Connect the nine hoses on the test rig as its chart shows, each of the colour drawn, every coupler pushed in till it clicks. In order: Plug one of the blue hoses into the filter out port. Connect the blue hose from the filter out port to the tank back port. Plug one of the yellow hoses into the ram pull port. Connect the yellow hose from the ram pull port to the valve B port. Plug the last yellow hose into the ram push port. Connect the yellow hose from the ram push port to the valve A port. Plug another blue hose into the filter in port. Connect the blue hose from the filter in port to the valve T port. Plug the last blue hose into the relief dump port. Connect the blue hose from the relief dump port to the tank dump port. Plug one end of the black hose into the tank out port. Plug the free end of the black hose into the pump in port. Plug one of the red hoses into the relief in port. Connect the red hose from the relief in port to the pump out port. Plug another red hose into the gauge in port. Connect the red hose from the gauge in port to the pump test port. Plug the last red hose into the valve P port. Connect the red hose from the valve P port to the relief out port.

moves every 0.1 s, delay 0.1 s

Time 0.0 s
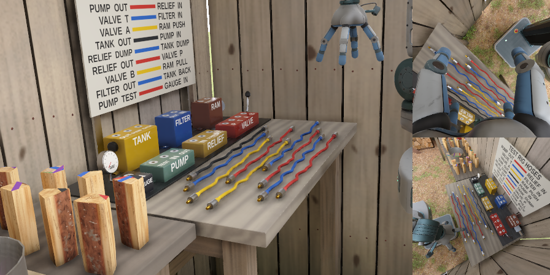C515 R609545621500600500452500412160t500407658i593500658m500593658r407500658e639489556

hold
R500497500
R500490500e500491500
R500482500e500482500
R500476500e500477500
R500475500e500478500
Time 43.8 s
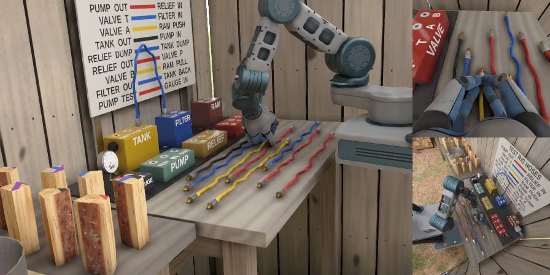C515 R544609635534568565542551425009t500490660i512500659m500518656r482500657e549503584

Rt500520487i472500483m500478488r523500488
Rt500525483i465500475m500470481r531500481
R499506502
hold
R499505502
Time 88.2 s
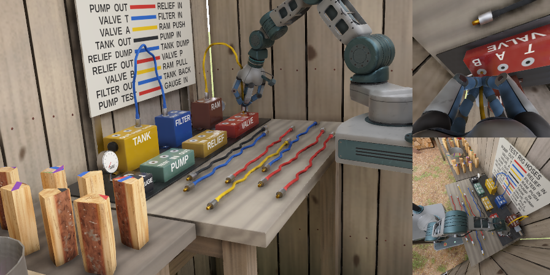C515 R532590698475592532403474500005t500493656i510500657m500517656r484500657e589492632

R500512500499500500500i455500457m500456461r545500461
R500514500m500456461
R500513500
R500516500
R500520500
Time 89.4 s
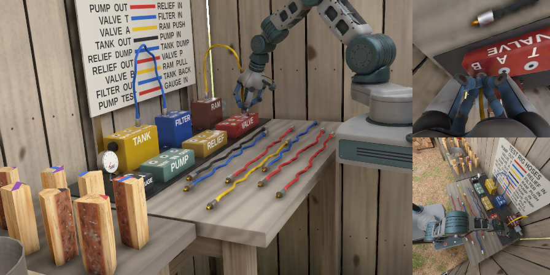C515 R532593698474591533404472500003t500494655i509500657m500516656r484500656e588493633

R500502500t500488501i506500498m500500498r500500498
Rt500481503i516500501m500510502r490500501
Ri516500502m500511501r489500501
Rm500510502r490500502
Rm500504501r495500501
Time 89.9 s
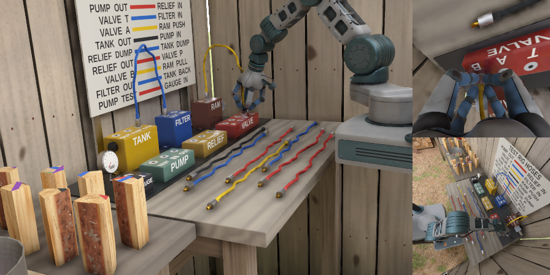C515 R532594698475592531404474500026t500478657i520500657m500523657r477500657e588493633

Rt500499500r499500500
Rm500499500r501500500
R501497499
R503490496m500499500
R507481491r501500500
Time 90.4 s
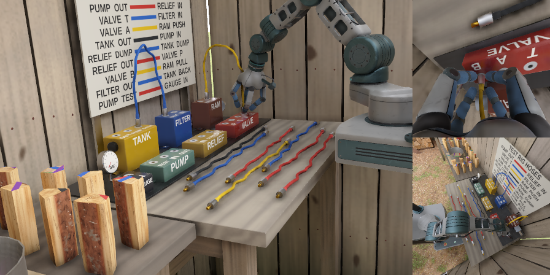C515 R532593698475592531404474500033t500474658i526500657m500527658r473500658e588493633

R512473484
R519471476499498499500
R525475469498496498500
R528483466496492496500
R528490464494486494500
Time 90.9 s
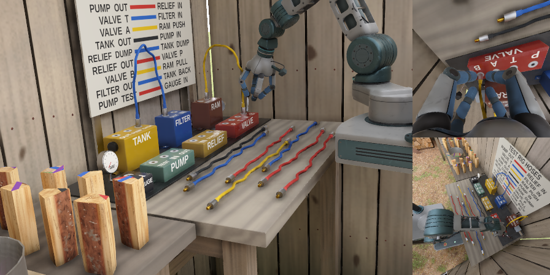C515 R541580686475593529403475496033t500474658i526500657m500526658r474500657e598484623

R527494466492482491500
R525495469491479489500
R523496471491476487500
R522496471492475486500
R522496471493476485500e504500496
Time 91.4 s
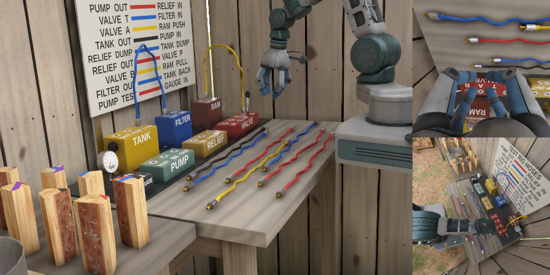C515 R556577667488599508409492460033t500474658i526500657m500526658r474500657e608479616

R522496471494476484500
R522496472496476484500
R520496471497476484500
R520497470499476484500
R520497470500476484500
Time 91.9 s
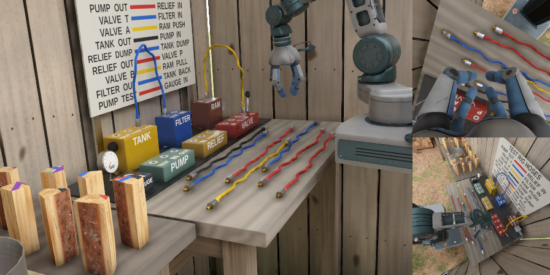C515 R567575654512599502431510428033t500474658i526500657m500526658r474500657e609478612

R515500470502475484500
R506504471503475484500
R496510472505476484500
R487515473506476484500
R481518474507476485500
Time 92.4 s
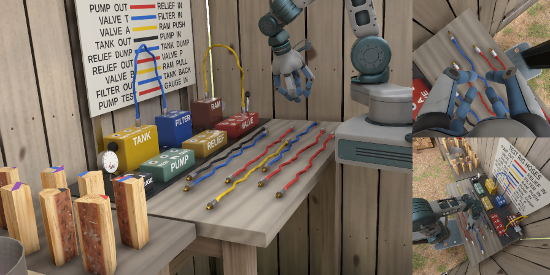C515 R572577639534592518473528408033t500474658i526500657m500526658r474500657e604477604

R479519475509476487500
R479520475510476488500
R480520475510476489500
R483522479510479491500
R488523485509482493500
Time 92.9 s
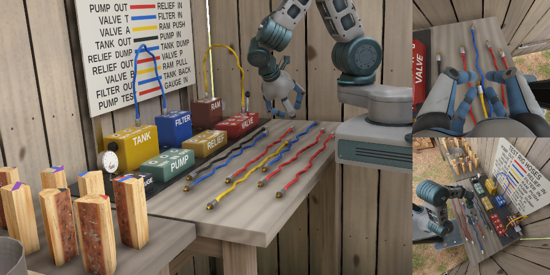C515 R561587627539577550522545413033t500474658i526500657m500526658r474500657e580482593

R493523491507486495500
R497522496505490497500
R500518498503494498500
R501512499501497499500
R500507500500498500500
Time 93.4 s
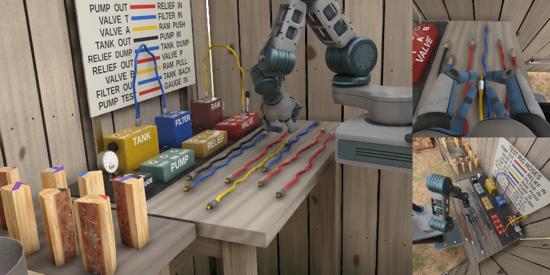C515 R559598624533568565542551425033t500474658i526500657m500526658r474500657e565490579

hold
hold
hold
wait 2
R499501497499501503500
R497503494497501507500
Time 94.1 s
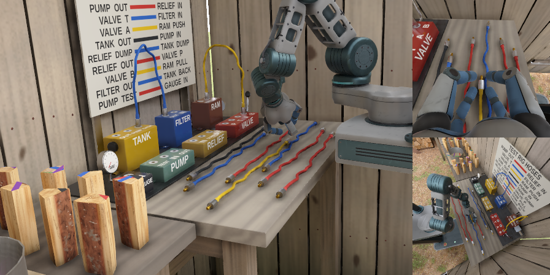C515 R559598624532568565542551425033t500474658i526500657m500526658r474500657e564491579

R496504491495501512500
R495505489494500515500
R495506488494500516500e531494508
R494507488494500516500e534498509
R496508490495499513500e526500505
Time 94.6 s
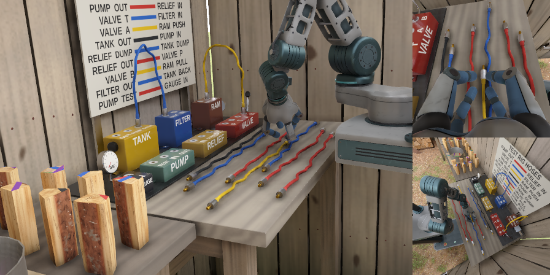C515 R556601619517579559531553421033t500474658i526500657m500526658r474500657e574487582

R496510491496499510500
R497511495498499506500
R500510499
R503506501
R506502502e504502501
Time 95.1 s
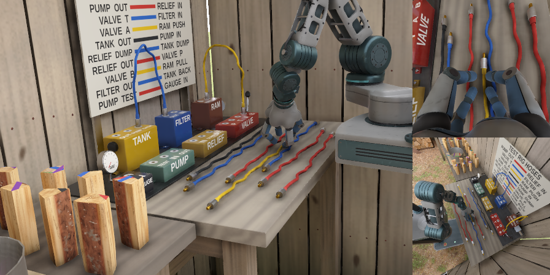C515 R554606615504583555523553418033t500474658i526500657m500526658r474500657e580488582

R509500505e512501504
R512500507
R511500509
R509500511
R506500512501501497500
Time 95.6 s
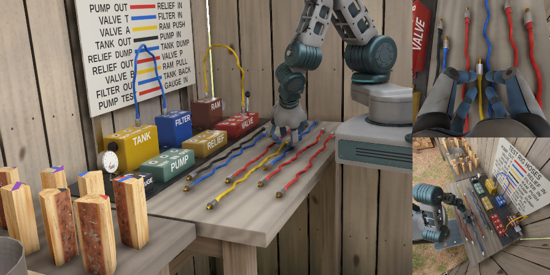C515 R559607618504584555523553418033t500474658i526500657m500526658r474500657e584488584

R503500510502502494500
R498500506504502489500
R496500503506502485500
R494501502506502483500
R494501501506501483500
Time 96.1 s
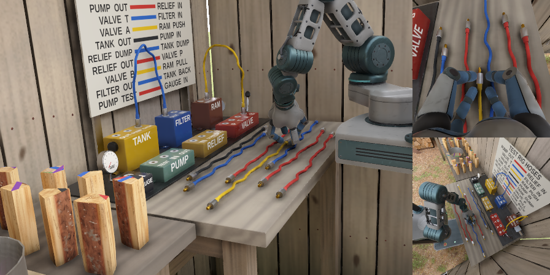C515 R560607622517579559529553420033t500474658i526500657m500526658r474500657e576491584

R495500501505501486500
R497500501504500490500
R499500501502500495500
R500500500
hold
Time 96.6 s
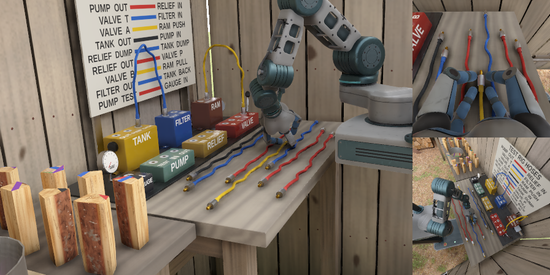C515 R558607623535568564539551424033t500474658i526500657m500526658r474500657e563499579

hold
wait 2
R500501500
R500502500501500500500
R500503501
R500504500t500505500i495500500m500494500r505500500
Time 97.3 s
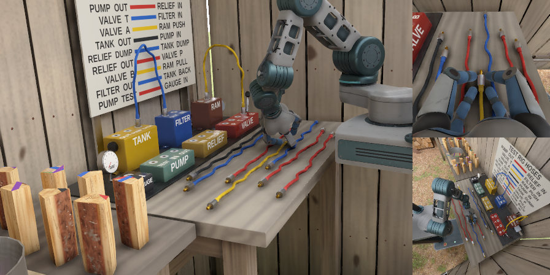C515 R558607623534568565539552424033t500474658i526500657m500526658r474500657e562500579

R500504500
R500503500t500505500i495500500r505500500
R500503500t500506500i495500500m500494500r505500500
R500503500t500505500i495500500m500494500r505500500
R500503500t500506500i495500500m500499500r502500500
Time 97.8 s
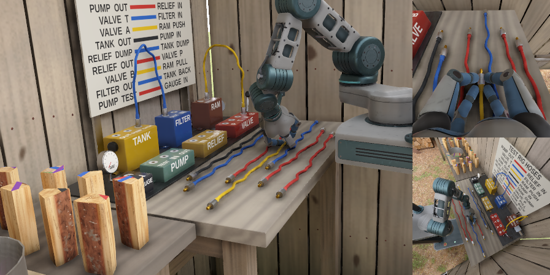C515 R558609623535568565539552424018t500481658i520500658m500519658r480500657e561501578

R500504501t500506500i495500500m500501500r499500500
R500505501t500506500i495500500
R500506501t500506500i495500500
Rt500506500i495500500
Rt500506500i495500500
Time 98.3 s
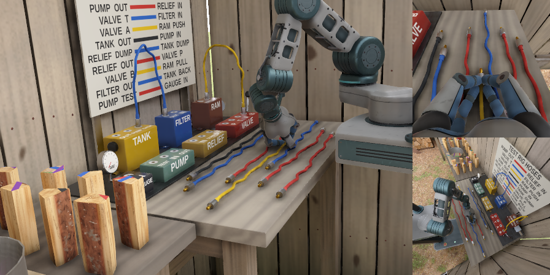C515 R558609623535567565539553425009t500490658i513500658m500518657r482500656e561501578

Rt500501499i494500500
Ri493500499
Ri492500498
Ri491500498
Rt500502499
Rt500510495i483500491m500489495r510500496
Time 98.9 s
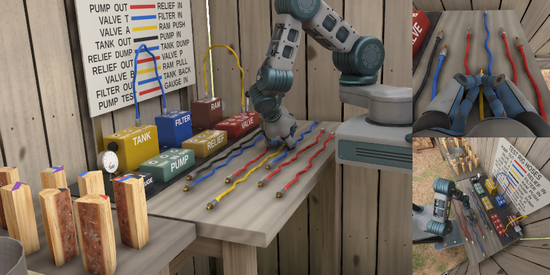C515 R558609623535567565539553425009t500489658i511500660m500518657r482500656e561501578

Rt500518489i472500480m500478487r522500488
Rt500524485i464500472m500469480r530500481
hold
hold
R500498500498499500500t500521486m500471481
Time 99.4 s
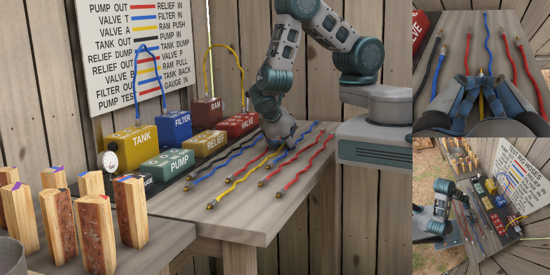C515 R558610623535567565539553425005t500492657i509500659m500516656r483500656e561502578

R501490501496499501500
R504477502493500503500
R509466502490500506500t500516491i472500481m500478487r521500488
R517459504487500508500
R525456506483501509500t500518489i469500478m500475485r524500485
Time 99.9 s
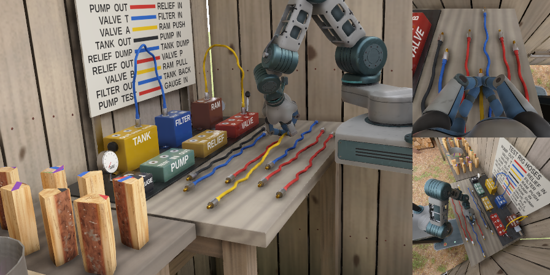C515 R561599623530577557537545419005t500492657i509500659m500516656r483500656e572491584

R533457508480502510500t500520487i466500475m500472482r527500483
R539459509479503511500t500521486i465500474m500471481r529500482
R541461510479506511500
R539462510480510512500
R530467512480514512500
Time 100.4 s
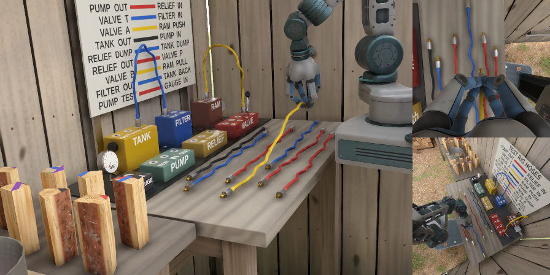C515 R579578627515596524525519405004t500492657i509500659m500516656r483500656e622476600

R518472515481517513500
R501479520483519514500
R487486525485519515500
R475492529486519516500e483500524
R467495531486520517500
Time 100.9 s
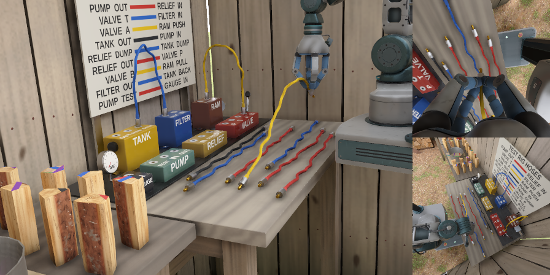C515 R581566636491599492493491401004t500492657i509500659m500516656r483500656e639476596

R464497531487520518500
R463498531489520519500
R462498530491520519500
R461497530493521518500
R459497531495521515500
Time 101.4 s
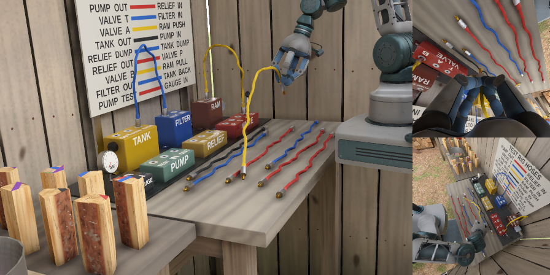C515 R561564651456588482466466413004t500492657i509500659m500516656r483500656e630478613

R457497532497522511500
R455496533499523507500
R454496533500523504500
R453496533500523502500
R453496533500523501500
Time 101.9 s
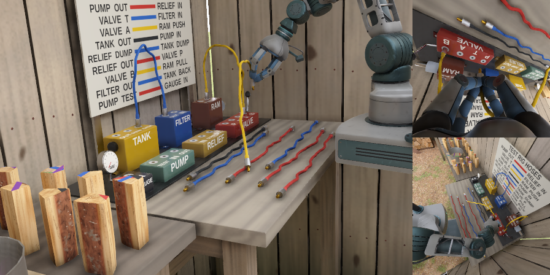C515 R538561668441580500440456433004t500492657i509500659m500516656r483500656e621481620

R453496533501523501500
R453496533501521500500
R453497533500518500500
R453498534500516500500
R454503532501511500500e459521518
